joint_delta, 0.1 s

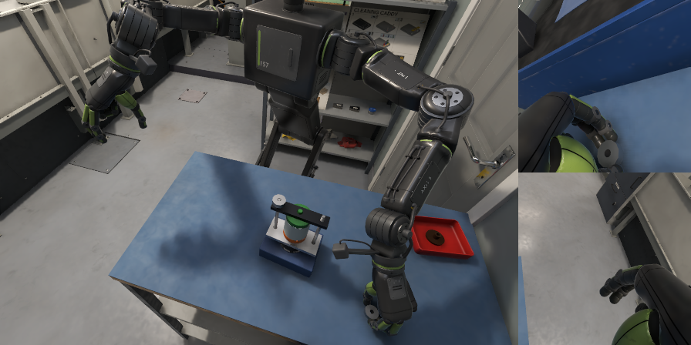R joints 105 19 -90 74 67 -91 76, 619 -104 270, -1 0 -100, 92 -40 -1, 75, tips 15 2 125, 24 92 126, 6 91 126, -10 40 66, -22 39 59. L joints 94 62 -122 70 62 -46 74, 555 559 17, -1 1 -100, -70 -71 0, 23, tips 15 -25 125, 25 -63 126, 6 -64 126, -10 -40 60, -21 -40 55. Torso joints 459. Base. Camera 828 417 639, -57 -37 -74, -56 83 2

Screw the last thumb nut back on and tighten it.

R500501500501500500500499t500500500i500500500m500501500r500500500l500500500 L522511508518503474486485t501493499i499504499m499504498r500499499l500500499 B500500500
